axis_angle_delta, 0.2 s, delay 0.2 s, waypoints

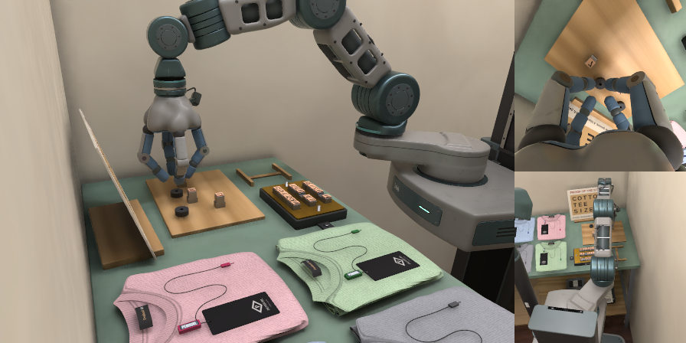R 675 -21 61, 0 0 -100, -25 97 0, 30, tips 0 -25 156, 23 0 155, 0 24 155, -24 0 155. Base. Camera 650 702 353, -18 -91 -37, -98 19 2

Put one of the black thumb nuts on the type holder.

position: 0.1 0.2 -1.6; rotation: -0.32 0.15 0.94 0.4; gripper: 3.9; thumb: 0.0 -0.4 0.2; index: 0.6 0.0 0.2; middle: 0.0 0.5 0.2; ring: -0.5 0.0 0.2
base: 0.0 0.0 0.0
